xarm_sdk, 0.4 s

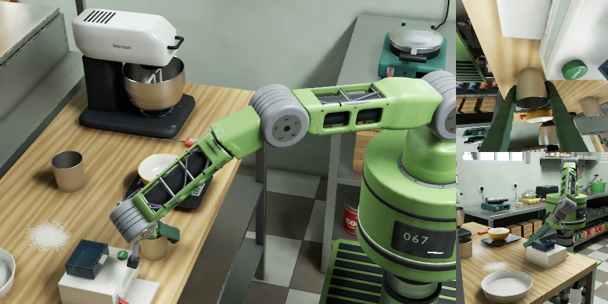R 279 -666 36, -66 -15 -74, 22 -97 0, 74. Camera 1531 -80 1276, -78 -24 -58, -28 96 -2
arm.set_servo_cartesian([278.8, -666.3, 36.2, -179.9, 42.2, 12.9])
arm.set_gripper_position(450)

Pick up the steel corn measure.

arm.set_servo_cartesian([270.1, -670.2, 98.9, -180.3, 35.4, 11.3])
arm.set_gripper_position(351)
